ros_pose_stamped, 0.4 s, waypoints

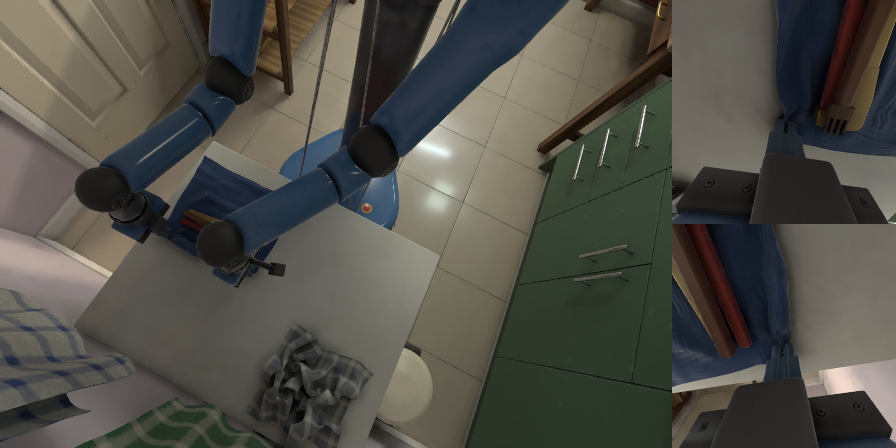R 584 -261 799, 3 0 -100, 100 2 3, 2. L 572 -42 799, 2 0 -100, -100 0 -2, 3. Base. Camera 605 140 1521, -30 -6 -95, -45 89 8
right_pose: {position: {x: 0.5843, y: -0.2605, z: 0.7994}, orientation: {x: 0.700, y: 0.714, z: 0.011, w: 0.014}}
right_gripper: {position: 0.0022}
left_pose: {position: {x: 0.5722, y: -0.0418, z: 0.7988}, orientation: {x: -0.707, y: 0.707, z: -0.007, w: 0.008}}
left_gripper: {position: 0.0031}
base: {forward: 0.0000, left: 0.0000, turn_left: 0.000}

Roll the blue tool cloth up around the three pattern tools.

right_pose: {position: {x: 0.6002, y: -0.2765, z: 0.8003}, orientation: {x: 0.705, y: 0.708, z: 0.030, w: 0.032}}
right_gripper: {position: 0.0000}
left_pose: {position: {x: 0.5926, y: -0.0523, z: 0.7991}, orientation: {x: -0.706, y: 0.707, z: -0.025, w: 0.028}}
left_gripper: {position: 0.0000}
base: {forward: -0.0001, left: 0.0000, turn_left: 0.000}
